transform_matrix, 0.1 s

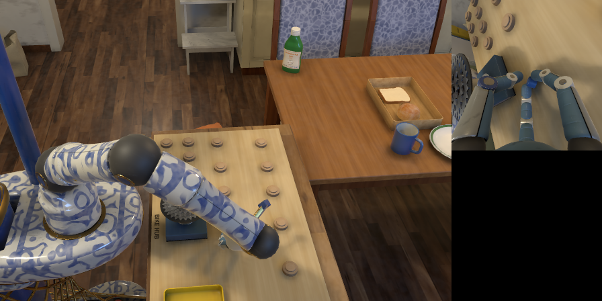R 464 -62 41, -18 71 -68, 28 -63 -72, 17, tips 0 -16 146, 15 8 148, -14 8 147. Base. Camera 353 -826 995, 9 75 -66, 99 -11 1
matrix: 0.943 0.283 -0.176 0.464 0.321 -0.630 0.707 -0.062 0.089 -0.724 -0.685 0.041; gripper: 0.017; thumb: 0.000 -0.016 0.146; index: 0.015 0.008 0.148; middle: -0.014 0.008 0.147
base: 0.000 0.000 0.000

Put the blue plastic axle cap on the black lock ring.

matrix: 0.961 0.204 -0.187 0.466 0.269 -0.535 0.801 -0.064 0.063 -0.820 -0.569 0.041; gripper: 0.002; thumb: 0.000 -0.016 0.147; index: 0.006 0.007 0.144; middle: -0.006 0.007 0.144
